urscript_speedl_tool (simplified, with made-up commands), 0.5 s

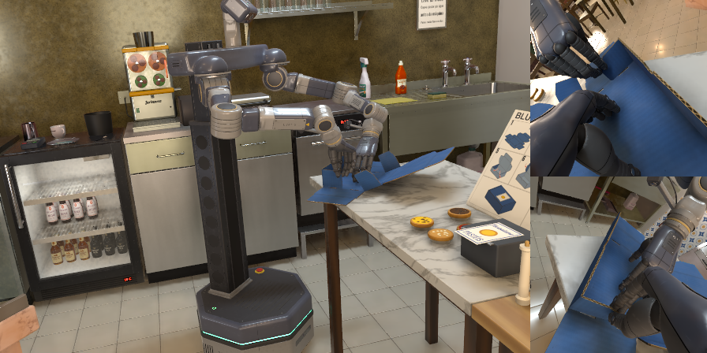R 216 457 1555, 0 100 0, 61 0 79, 0, tips 15 39 124, 20 51 126, 4 54 126, -12 47 122, -28 49 110. L 310 499 1648, 1 100 -2, 55 1 83, 88, tips 14 5 124, 21 -97 126, 4 -99 124, -12 -99 122, -28 -98 106. Base. Camera 1335, -2 28 96, 100 8 0

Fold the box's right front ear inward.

right: speedl(in_tool([-0.009, -0.019, 0.003, 0.00, 0.06, 0.25]), a=5)
right: rq_move(248)
right: set_thumb([-0.007, -0.036, 0.010])
right: set_index([0.001, 0.021, 0.007])
right: set_middle([-0.001, 0.020, 0.007])
right: set_ring([0.000, 0.005, 0.000])
right: set_little([0.000, 0.005, 0.000])
left: speedl(in_tool([0.000, -0.001, 0.000, 0.00, 0.00, 0.00]), a=5)
left: rq_move(27)
left: set_thumb([0.000, 0.000, 0.000])
left: set_index([0.000, 0.000, 0.000])
left: set_middle([0.000, 0.000, 0.000])
left: set_ring([0.000, 0.000, 0.000])
left: set_little([0.000, 0.000, 0.000])
set_base([0.000, 0.000, 0.000])
